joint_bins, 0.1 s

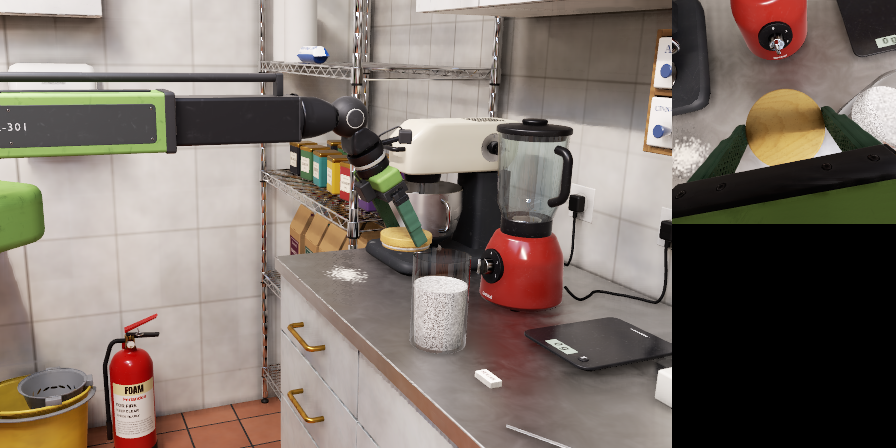R joints -46 192 0 -60 0, 633 603 170, 34 36 -87, 72 -70 0, 98. Torso joints 792. Camera 1018 -654 504, -38 89 -24, 92 39 2

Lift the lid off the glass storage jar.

128 128 128 127 128 204 120
